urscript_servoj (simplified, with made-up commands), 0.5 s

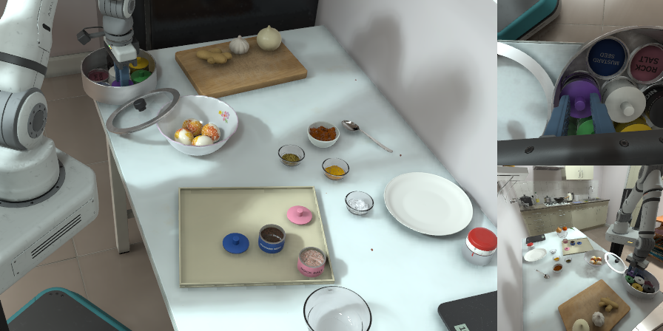R joints -19 37 116 0 27 46, 508 157 53, 0 0 -100, 46 89 0, 25. Torso joints 485. Base. Camera -519 -874 1086, 63 39 -67, 57 -82 7
servoj([-0.3355, 0.6542, 2.0183, 0.0036, 0.4667, 0.8051])
rq_move(196)
set_torso([0.485])
set_base([0.000, 0.000, 0.0000])

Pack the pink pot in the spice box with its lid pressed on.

servoj([-0.3228, 0.5328, 2.0276, 0.0041, 0.5798, 0.7925])
rq_move(184)
set_base([0.000, 0.000, -0.0005])
